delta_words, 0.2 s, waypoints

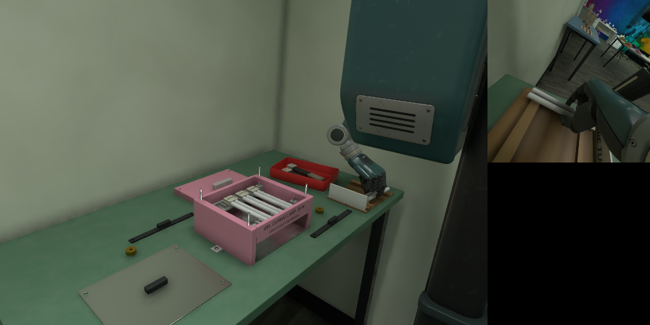R 434 490 1017, 19 98 4, 65 -9 -75, 11, tips 15 28 124, 15 64 125, 7 44 66, -10 40 59, -20 38 54. Camera 1322, 1 36 93, 100 -3 0

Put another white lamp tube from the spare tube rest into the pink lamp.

R up 9 close 11t501508498i501492498m500500501r500500500l501500500
